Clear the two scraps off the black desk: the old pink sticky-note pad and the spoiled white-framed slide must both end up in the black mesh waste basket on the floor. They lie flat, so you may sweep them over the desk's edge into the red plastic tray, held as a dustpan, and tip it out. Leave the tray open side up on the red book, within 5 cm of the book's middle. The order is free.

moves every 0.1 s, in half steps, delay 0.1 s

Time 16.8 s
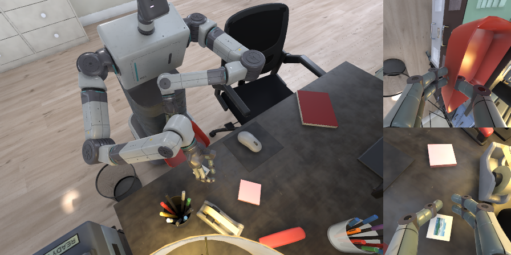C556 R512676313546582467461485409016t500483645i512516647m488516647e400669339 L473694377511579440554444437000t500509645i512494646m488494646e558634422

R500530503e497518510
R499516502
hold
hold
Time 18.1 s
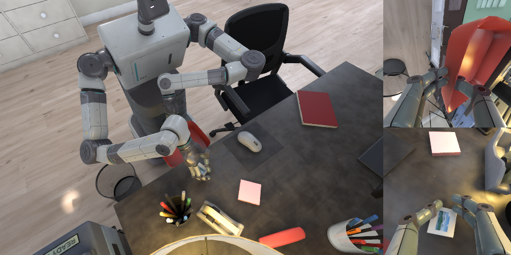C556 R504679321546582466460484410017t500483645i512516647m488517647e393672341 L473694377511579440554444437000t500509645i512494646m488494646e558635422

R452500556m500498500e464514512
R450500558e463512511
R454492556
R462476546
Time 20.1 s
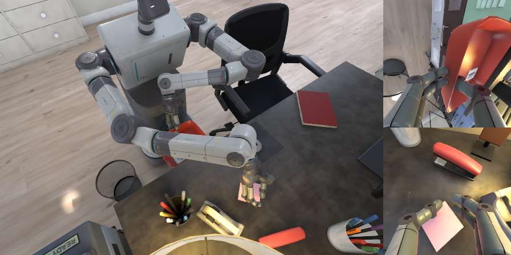C556 R554670289530580447423488438016t500483645i512516647m488516647e446633345 L473694377511579440554444437000t500509645i512494646m488494646e558635421

hold
hold
hold
hold
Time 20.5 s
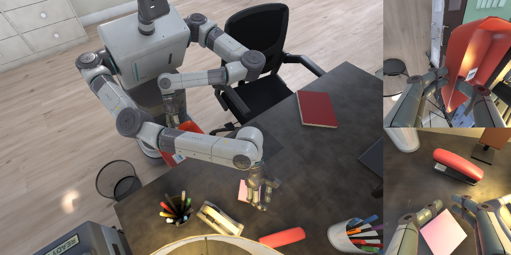C556 R555670288530579447422488438016t500483645i512516647m488516647e446632345 L473694377511579440554444437000t500509645i512494646m488494646e558634421

R497516500t500499500i500502500m500501500
R494534501t500493500i500507500m500507500
R489540507
R483530517
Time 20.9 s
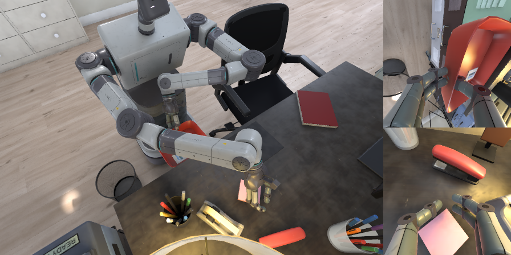C556 R554675288530579447422488438023t500479646i512520647m488519647e445635345 L473694377511579440554444437000t500509645i512494646m488494646e558635422

R472514531
R457504543500498500500
R440498554500494500500
R428498563501492498500
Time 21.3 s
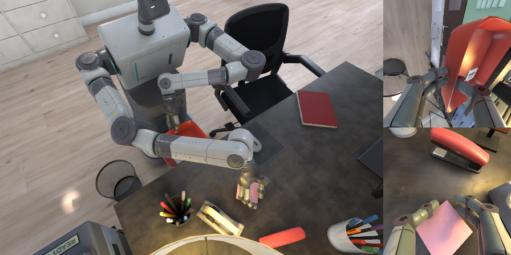C556 R546678296531579447423488437030t500476645i512523647m488523647e434641338 L473693377511579440554444437000t500509645i512494646m488494646e558634422

R423496569501492498500
R421498572502490501500e424528476
R422496570502490501500e429526483 Lt500478487i500516492m500514493
R422498570502492501500
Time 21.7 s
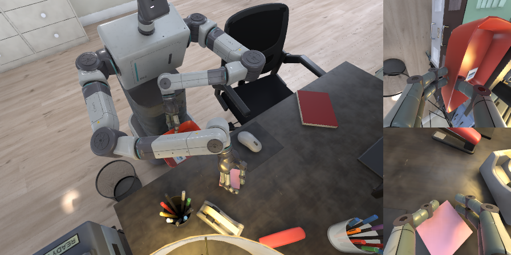C556 R530678310536578449428488432030t500476645i512523647m488523647e416646332 L473693377511579440554444437000t500509645i512494646m488494646e558634422

R422498570502492501500
R422498570500492503500
R424498567500492503500
R426496569502492501500
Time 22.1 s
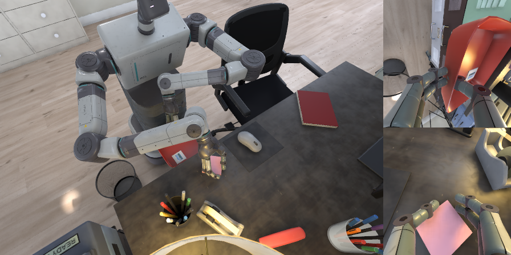C556 R516678322538579451431488428030t500476645i512523647m488523647e402648330 L473694377511579440554444437000t500509645i512494646m488494646e558634422

R433496559502492501500
R441494553500492500500
R455482543500494500500
R461466535502496501500
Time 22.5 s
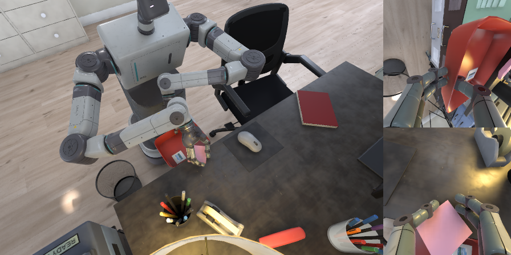C556 R502677335541578453436489424030t500476645i512523647m488523647e392648330 L473694377511579440554444437000t500509645i512494646m488494646e558634422

R457444521510500498500
R444434511521502494500
R414458507537504489500
R386490510550506486500
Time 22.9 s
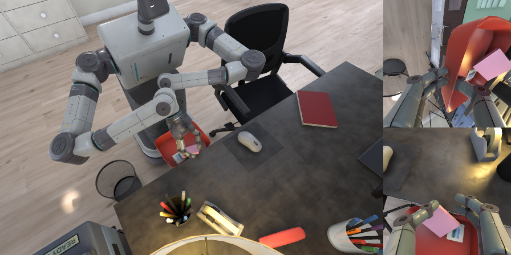C556 R493668338543581461435498424030t500476645i512523647m488523647e379645330 L473694377511579440554444437000t500509645i512494646m488494646e558634422

R372512509555506483500
R370514510556506482500
R380514511552506483500
R389514513548506485500
